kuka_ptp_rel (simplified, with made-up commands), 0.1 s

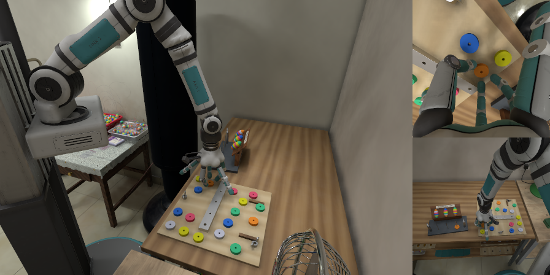R joints 18 46 113 0 21 -50, 503 -147 32, 0 0 -100, 85 53 0, 39, tips 0 -28 146, 113 -37 129, 16 22 146, -16 22 146, -113 -37 129. Torso joints 744. Camera 169 -811 612, 38 80 -46, 90 -43 1

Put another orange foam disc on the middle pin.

PTP_REL {A1 -0.01, A2 0.30, A3 -0.19, A4 0.00, A5 -0.11, A6 0.01}
GRIP(32.9)
SET_thumb({thumb_x 0.0, thumb_y 2.3, thumb_z 0.0})
SET_middle({middle_x -1.2, middle_y -1.7, middle_z 0.1})
SET_ring({ring_x 1.2, ring_y -2.7, ring_z 0.1})
